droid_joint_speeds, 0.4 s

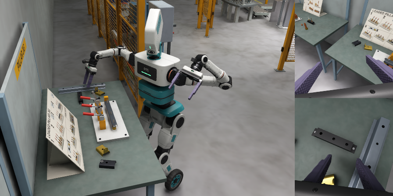R joints 106 112 -100 122 -100 77 22, 349 -520 89, 38 -7 -92, -20 -98 -1, 71. L joints 99 133 -37 140 -61 80 33, 263 417 350, 80 5 -60, 20 -96 19, 128. Torso joints 344. Base. Camera 1419 1337 1130, -60 -63 -49, -72 69 1

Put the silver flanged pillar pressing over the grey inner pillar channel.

[-0.05, -0.03, -0.09, -0.54, -0.11, -0.12, 0.07, 0.44, 0.01, 0.00, 0.00, 0.00, 0.00, 0.00, 0.00, 0.00, 0.001, 0.000, 0.000, 0.000]
